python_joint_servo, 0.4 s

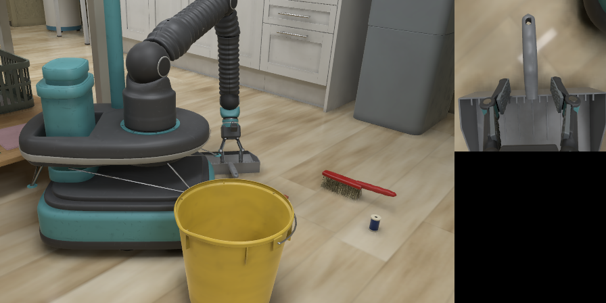R joints -57 64 109 148 -32 -9, 334 297 70, 5 -44 -90, -99 -11 0, 60. Torso joints 50. Camera 205 -1216 798, 7 91 -42, 100 -6 4
arm.servo_j([-0.987, 1.119, 1.903, 2.581, -0.552, -0.154])
arm.gripper.move(0.060)
torso.move(0.050)

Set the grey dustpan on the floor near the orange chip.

arm.servo_j([-0.961, 1.205, 1.888, 2.483, -0.490, -0.073])
